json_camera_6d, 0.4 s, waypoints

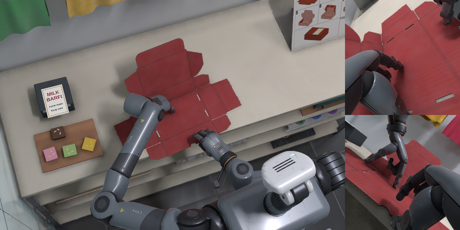R 98 93 1847, -41 -17 89, -45 -82 -36, 16, tips 17 24 124, 25 68 125, 6 44 75, -13 40 67. L -52 4 1875, -13 38 92, -81 49 -32, 72, tips 17 13 122, 29 -107 123, 6 -44 75, -13 -40 67. Base. Camera 1779, 6 -34 -94
{"right": {"position": [0.098, 0.093, 1.847], "rotation": [-0.792, 0.553, -0.261, -0.450, -0.816, -0.363], "gripper": 0.016, "thumb": [0.017, 0.024, 0.124], "index": [0.025, 0.068, 0.125], "middle": [0.006, 0.044, 0.075], "ring": [-0.013, 0.040, 0.067]}, "left": {"position": [-0.052, 0.004, 1.875], "rotation": [0.573, 0.783, -0.240, -0.808, 0.493, -0.321], "gripper": 0.072, "thumb": [0.017, 0.013, 0.122], "index": [0.029, -0.107, 0.123], "middle": [0.006, -0.044, 0.075], "ring": [-0.013, -0.040, 0.067]}, "base": [0.000, 0.000, 0.000]}

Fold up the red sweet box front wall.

{"right": {"position": [0.092, 0.084, 1.854], "rotation": [-0.792, 0.552, -0.261, -0.452, -0.817, -0.359], "gripper": 0.016, "thumb": [0.017, 0.024, 0.124], "index": [0.026, 0.068, 0.125], "middle": [0.006, 0.044, 0.075], "ring": [-0.013, 0.040, 0.067]}, "left": {"position": [-0.058, 0.016, 1.894], "rotation": [0.575, 0.781, -0.244, -0.793, 0.457, -0.403], "gripper": 0.057, "thumb": [0.017, 0.013, 0.122], "index": [0.027, -0.088, 0.128], "middle": [0.006, -0.044, 0.075], "ring": [-0.013, -0.040, 0.067]}, "base": [0.000, 0.000, 0.000]}
